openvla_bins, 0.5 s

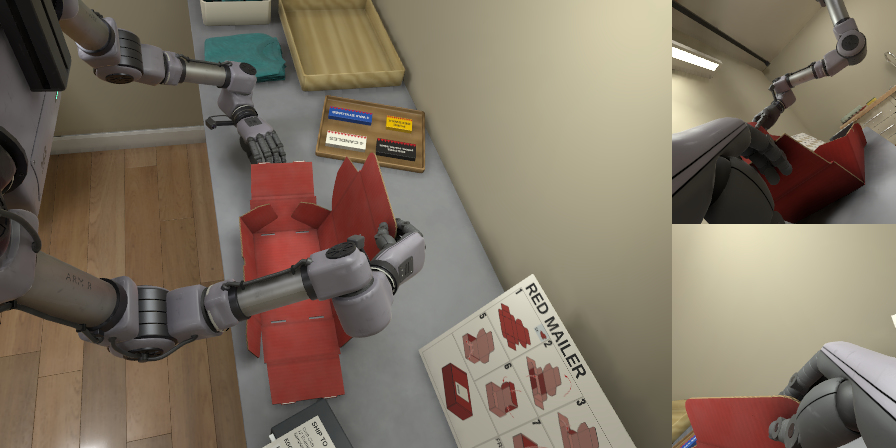R 94 5 910, -22 -41 88, 97 -20 15, 0, tips 15 41 124, 21 55 126, 5 50 125, -11 47 122, -28 46 109. L -179 -127 1210, 27 95 15, -38 -3 92, 51, tips 15 -14 124, 24 -80 125, 5 -80 125, -14 -81 122, -35 -81 110. Base. Camera 986, 12 -58 -80

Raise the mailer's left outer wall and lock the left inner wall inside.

116 127 123 130 138 120 0 128 128 128 128 128 128 128 128 128 128 128 128 128 128 128 135 139 96 129 128 128 137 128 128 128 128 128 128 128 128 128 128 128 128 128 128 128 128 128 128
